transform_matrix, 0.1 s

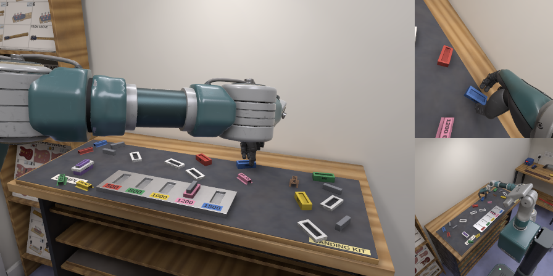R 656 -386 44, 0 0 -100, 89 46 0, 37, tips 15 20 124, 24 73 125, 7 72 125, -10 40 66, -21 39 60. Base. Camera -243 -544 456, 89 30 -36, 32 -95 1
matrix: -0.461 0.887 0.000 0.656 0.887 0.461 0.000 -0.386 0.000 0.000 -1.000 0.044; gripper: 0.037; thumb: 0.015 0.020 0.124; index: 0.024 0.073 0.125; middle: 0.007 0.072 0.125; ring: -0.010 0.040 0.066; little: -0.021 0.039 0.060
base: 0.000 0.000 0.000

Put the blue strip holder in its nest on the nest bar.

matrix: -0.461 0.887 0.000 0.656 0.887 0.461 0.001 -0.386 0.001 0.001 -1.000 0.036; gripper: 0.030; thumb: 0.015 0.024 0.124; index: 0.024 0.069 0.125; middle: 0.007 0.067 0.125; ring: -0.010 0.040 0.065; little: -0.021 0.039 0.059
